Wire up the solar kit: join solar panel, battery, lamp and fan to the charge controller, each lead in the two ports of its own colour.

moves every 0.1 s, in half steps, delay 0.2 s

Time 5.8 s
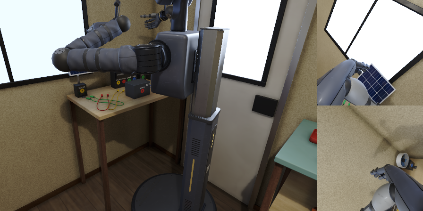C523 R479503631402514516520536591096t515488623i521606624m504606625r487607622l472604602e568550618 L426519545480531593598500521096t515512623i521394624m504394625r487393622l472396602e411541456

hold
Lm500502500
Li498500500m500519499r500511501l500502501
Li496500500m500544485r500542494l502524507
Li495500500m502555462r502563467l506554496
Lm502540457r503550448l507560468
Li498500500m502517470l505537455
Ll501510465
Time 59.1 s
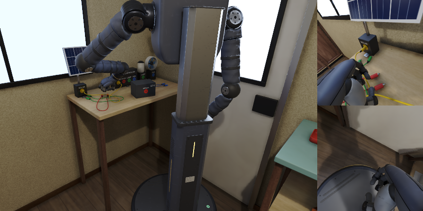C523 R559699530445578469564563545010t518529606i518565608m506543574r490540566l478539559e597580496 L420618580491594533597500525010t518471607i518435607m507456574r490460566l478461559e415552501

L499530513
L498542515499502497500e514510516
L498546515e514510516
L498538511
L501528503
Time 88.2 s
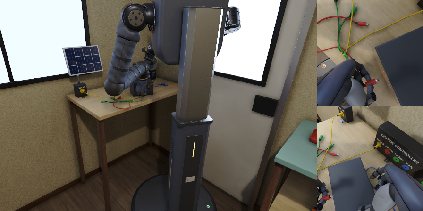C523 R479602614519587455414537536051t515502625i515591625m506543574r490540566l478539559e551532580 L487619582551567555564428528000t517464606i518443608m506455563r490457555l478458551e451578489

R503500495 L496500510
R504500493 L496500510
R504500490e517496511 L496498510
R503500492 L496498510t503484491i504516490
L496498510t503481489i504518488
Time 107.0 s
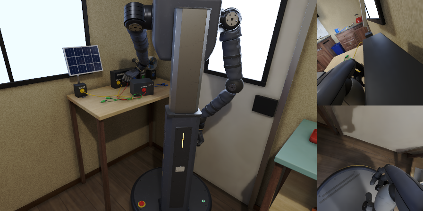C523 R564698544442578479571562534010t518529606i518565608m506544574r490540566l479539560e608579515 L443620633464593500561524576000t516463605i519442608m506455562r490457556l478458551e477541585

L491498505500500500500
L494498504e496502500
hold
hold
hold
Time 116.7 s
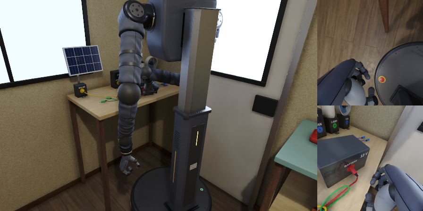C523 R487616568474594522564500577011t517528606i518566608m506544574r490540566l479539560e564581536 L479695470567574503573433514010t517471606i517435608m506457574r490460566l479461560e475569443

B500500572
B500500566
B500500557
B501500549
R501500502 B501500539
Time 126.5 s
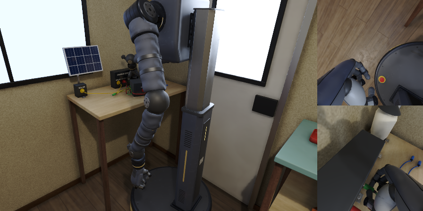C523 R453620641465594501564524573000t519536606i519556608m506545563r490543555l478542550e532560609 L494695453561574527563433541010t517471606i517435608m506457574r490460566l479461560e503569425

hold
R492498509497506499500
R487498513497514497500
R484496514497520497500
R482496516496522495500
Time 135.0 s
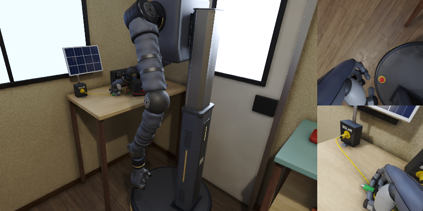C523 R429629588480594472418500557002t517533606i519557607m506543574r490540566l479539559e533560610 L494695453561574527563433541010t517471606i517435608m506457574r490460566l479461560e503570425

R501504497m500500497r500500497l501501498
R501496497m500500497l500500498e498492507
R501484497t504525482i506475482m500500497r500500497l500500498
R503468503m500500497l500500498
R504458507m500500497r500501497l500501498
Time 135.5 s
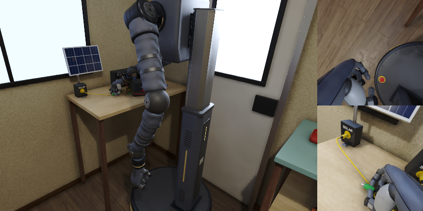C523 R429628588481594472418500557000t518537605i519557607m507543568r490540561l479540555e533559610 L494695453561574527563433541010t517471606i517435608m506457574r490460566l479461560e503570425

R507462508
R506472506m500501498l500501498
R503484503m500501498r499501498
R501494502
hold
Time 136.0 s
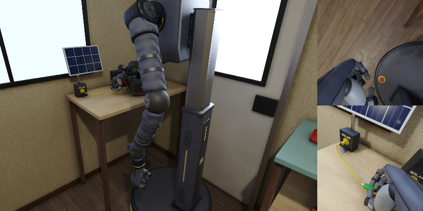C523 R431620589481594472418500557000t518537605i518558607m507544564r490541557l479541552e535556614 L494695453561574527563433541010t517471606i517435608m506457574r490460566l479461560e503569425

hold
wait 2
R501496502500506500500
R500492506500512500500
R499490511500520500500
R500488513501528502500
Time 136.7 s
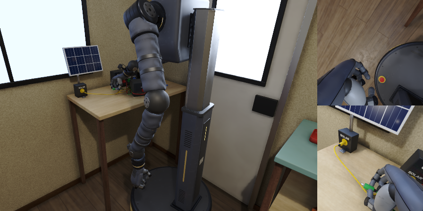C523 R431619589480594472420500559000t518537605i518558607m507544563r490542556l478541551e535556614 L494695453561574527563433541010t517471606i517435608m506457574r490460566l479461560e503569425

R501486515501532502500
R501484516500536500500e495512485
R501484516500536500500e491510486
R501486516500536500500e491512484
R503486520500536500500
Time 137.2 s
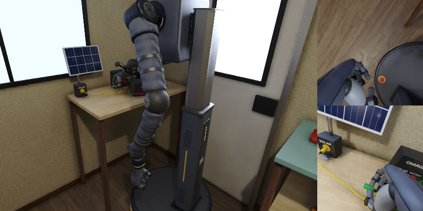C523 R430615594473594479439500579000t518537605i518558607m507544563r490542556l478541551e535559611 L494695453561574527563433541010t517471606i517435608m506457574r490460566l479461560e503569425

R504486520499536498500
R505488522499536498500
R505488522497536499500
R506488523497538499500
R508490523497536499500
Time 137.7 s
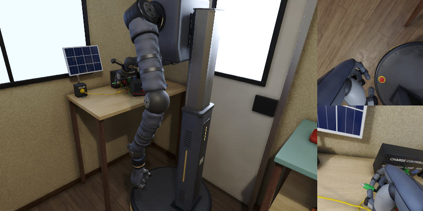C523 R431612599468594487465501594000t518537605i518558607m507544563r490542556l478541551e533562606 L494695453561574527563433541010t517471606i517435608m506457574r490460566l479461560e503570425

R510492524497536499500e484502491
R511490526496536499500
R511492528496536499500
R511494528496536499500
R513494525496536501500
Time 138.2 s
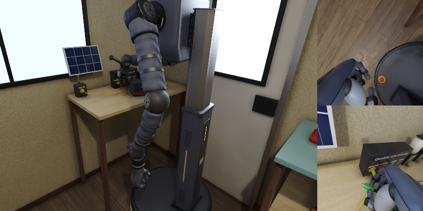C523 R433609606465594496501505600000t518537605i518558607m507544563r490542556l478541551e529564603 L494695453561574527563433541010t517471606i517435608m506457574r490460566l479461560e503570425

R515494527496536501500
R518496528496536501500
R521498531496536499500
R523502532496536501500e493498498
R525502532496536501500
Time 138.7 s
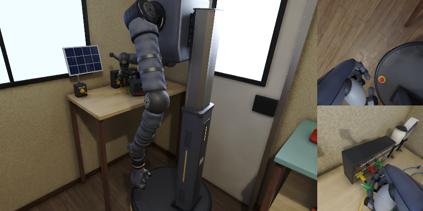C523 R437608613464593503531508595000t518537605i518558607m507544563r490542556l478541551e526565599 L494695453561574527563433541010t517471606i517435608m506457574r490460566l479461560e503570425

R530502534498536501500
R535504535498536501500
R542508537498536501500
R547512541498536501500
R556514547500536500500
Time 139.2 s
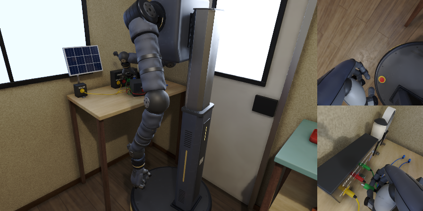C523 R446609623467593513563512577000t518537605i518558607m507544563r490542556l478541551e525566598 L494695453561574527563433541010t517471606i517435608m506457574r490460566l479461560e503569425

R561518549500534500500e527504510
R560520547500530500500e529502511
R554518543502526499500e527502510
R542514530500518500500
R528508522500512500500
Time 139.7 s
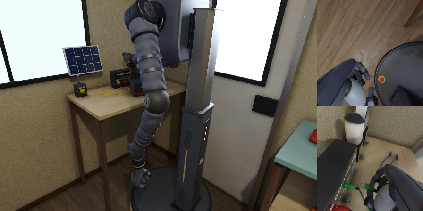C523 R461613636471593522583513555000t518537605i518558607m507544563r490542556l478541551e531567600 L494695453561574527563433541010t517471606i517435608m506457574r490460566l479461560e503570425

R516502516
hold
hold
R504500505500500500500
L501496502
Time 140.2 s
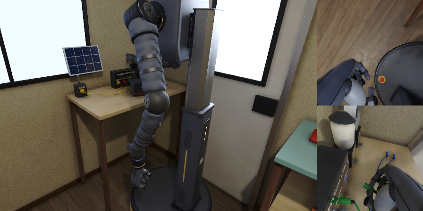C523 R465615639473593524587512548000t519537605i518557608m507544563r490542556l478541551e534568600 L494695453561574527563433541010t517471606i517435608m506457574r490460566l479461560e503570425

R502498506 L499478504503504503500
L497456509506510504500
L492434520507514508500
L487418532509518509500
L482412542512520511500
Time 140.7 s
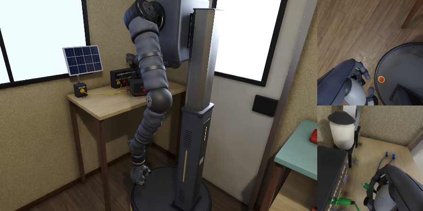C523 R466615639473593525587512548000t519537605i518557608m507544563r490542556l478541551e534568600 L493689454561575526566434536010t517471606i517435608m506457574r490460566l479461560e505567421

L478410549513522513500
L475414559513522513500
L473418566513522513500e492478475
L471422571514522510500e483488480
L470426573514522510500e482496489
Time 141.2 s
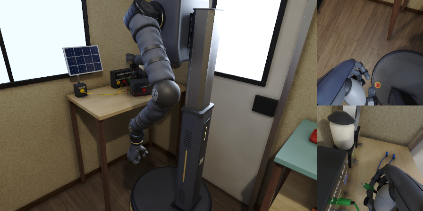C523 R466615639473593525587512548000t519537605i518557608m507544563r490542556l478541551e534568600 L487666466557579523578439516010t517471606i517435608m506457574r490460566l479461560e511557411

L466430577515522512500e480504496
Ri506475479m500501499r500501500l500501500 L466432577513522513500
L467436578512522511500
L466436581512522511500
L466438581513522513500
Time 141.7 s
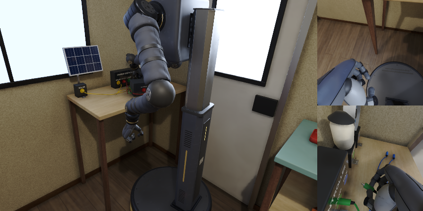C523 R466615639473593525587512548000t519537605i518557608m507545563r490542556l478541551e534567600 L479649484553582521584447494010t517471606i517435608m506457574r490460566l479461560e506556409

L465438579513522513500
L466438581512522511500
L466436581512522511500
L466436581513522513500
L465438579515522512500
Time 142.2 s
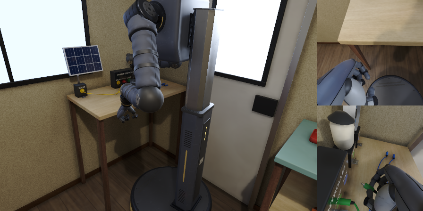C523 R466615639473593525587512548000t519537605i519557607m507545562r490543556l478542551e534567600 L469631507548585520586459469010t517471606i517435608m506457574r490460566l479461560e497563414

L465438579515522512500e441530543
L466438581512522511500
L464438582512522511500
L464438582513522513500
L465442583513522513500
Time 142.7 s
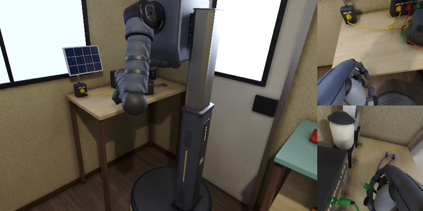C523 R466615639473593525587512548000t519537605i519557607m507545562r490543556l478542551e534567600 L459614528542588521581473448010t517471606i517435608m506457574r490460566l479461560e483572426

L465444583513520513500
L463450586512520511500
L462456589512522511500
L462468589512520511500
L464478582512518511500
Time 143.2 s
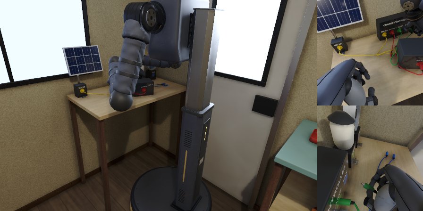C523 R466615639473593525587512548000t519537605i519557607m507545562r490543556l478542551e534567600 L449600550537590523571489431010t517471606i517435608m506457574r490460566l479461560e467577444

L473484566509514509500
L482488546506510506500
L491494524505506503500
L496498508503502501500
hold
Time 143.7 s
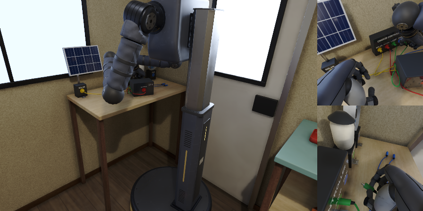C523 R466615639473593525587512548000t519537605i519557607m507545562r490543556l478542551e534567600 L441595568534591525561499421010t517471606i517435608m506457574r490460566l479461560e456577461

hold
R501500504498504501500 L515500520
R503500503496508501500 L530502540
R505500503495514504500 L549504559e506502549
R506502504493522504500 L561506570e486492553
R506502504492526507500 L570508578e489490561
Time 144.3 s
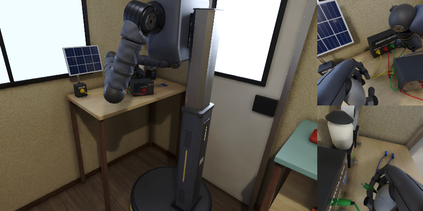C523 R466615639474593524588513545000t519537605i519557607m507545562r490543556l478542551e534567600 L443595571534591526561500421010t517471606i517435608m506457574r490460566l479461560e457577465

R505502503492528507500 L570514578e515498569
R507502502492526507500 L566520573e534502565
R508502504492524507500 L556524561
R505500503493518504500 L535528541
R503500501495512504500 L515532520
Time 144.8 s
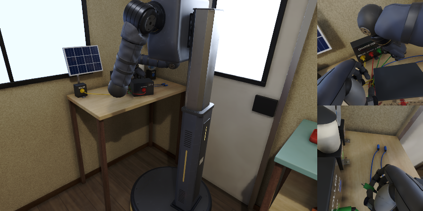C523 R467616639474594524595521522000t518537605i519557608m507545562r490543556l478542551e531568598 L461598591533591526561500421010t517471606i517435608m506457574r490460566l479461560e459576481

L504528507
R501498504498502501500 L501522502
R501498504 L501512502
Lt500500501
hold
